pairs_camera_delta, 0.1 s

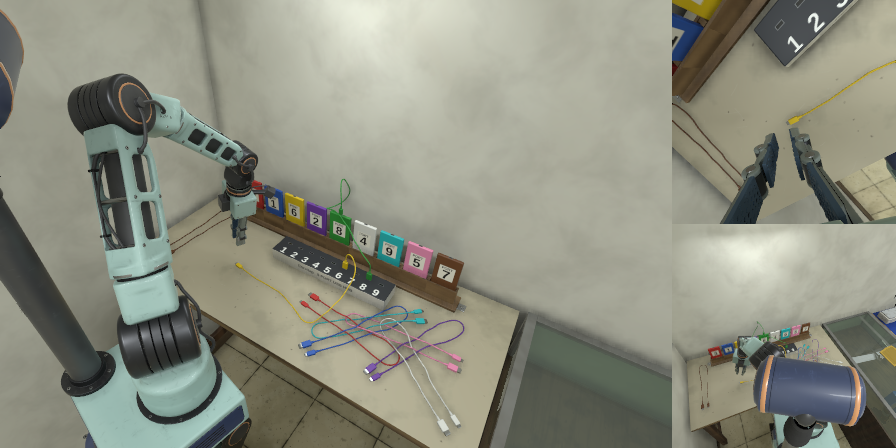R -283 33 1135, -19 68 71, 51 69 -52, 20. Base. Camera 865, 3 -78 -62

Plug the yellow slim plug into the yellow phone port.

position x=+2 y=+5 z=+0 rotation rx=+0.9 ry=+3.7 rz=+8.2
